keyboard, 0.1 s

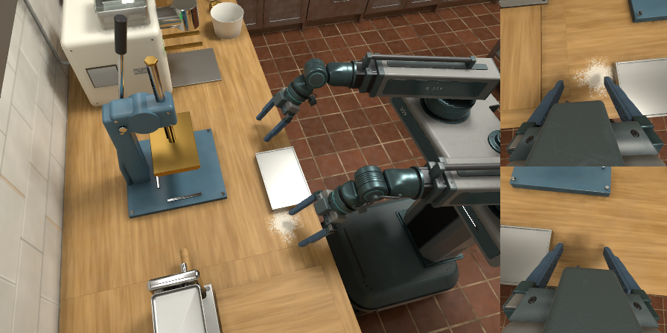R 63 885 717, -57 81 -17, -25 3 97, 80. L 149 884 376, -58 80 -11, -22 -3 97, 80. Camera 927, 2 84 54, 100 -2 0

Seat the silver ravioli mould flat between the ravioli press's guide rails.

R> d7 f3 s1 l1 L> d5 f3 w3 l1
